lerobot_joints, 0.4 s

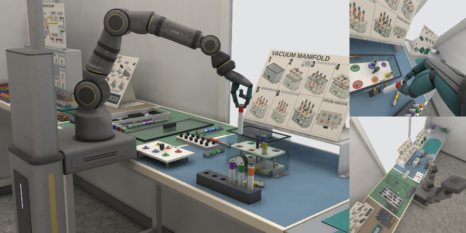R joints 51 16 0 93 -9 34 13, 382 -402 233, -1 0 -100, 52 -85 -1, 5, tips 13 26 104, 14 49 105, 5 38 53. Torso joints 583. Base. Camera -734 -1439 553, 61 76 -23, 78 -63 0
{"j1.pos": 51.2, "j2.pos": 16.5, "j3.pos": 0.4, "j4.pos": 93.2, "j5.pos": -8.9, "j6.pos": 34.4, "j7.pos": 13.1, "grip.pos": 6, "thumb_x.pos": 13.3, "thumb_y.pos": 25.5, "thumb_z.pos": 104.3, "index_x.pos": 13.6, "index_y.pos": 48.7, "index_z.pos": 105.3, "middle_x.pos": 5.2, "middle_y.pos": 37.7, "middle_z.pos": 52.9, "t1.pos": 582.6, "forward.pos": 0.0, "left.pos": 0.0, "turn_left.pos": 0.0}

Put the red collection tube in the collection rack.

{"j1.pos": 35.6, "j2.pos": 19.6, "j3.pos": -3.1, "j4.pos": 96.8, "j5.pos": -30.1, "j6.pos": 34.6, "j7.pos": 50.1, "grip.pos": 0, "thumb_x.pos": 14.7, "thumb_y.pos": 37.3, "thumb_z.pos": 101.0, "index_x.pos": 15.0, "index_y.pos": 37.4, "index_z.pos": 101.3, "middle_x.pos": 5.2, "middle_y.pos": 37.7, "middle_z.pos": 52.7, "t1.pos": 582.7, "forward.pos": 0.0, "left.pos": -0.1, "turn_left.pos": 0.0}
